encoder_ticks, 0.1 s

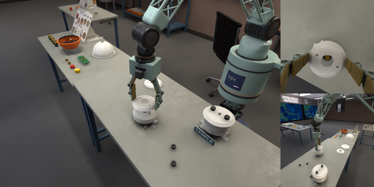R joints 6 44 95 0 41 152, 850 -82 132, 0 0 -100, -39 92 0, 124. Torso joints 157. Camera 1276 478 729, -46 -64 -61, -81 58 -1
2112,2552,3132,2047,2509,3773,124,157

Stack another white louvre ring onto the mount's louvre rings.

2112,2570,3140,2045,2482,3775,120,157
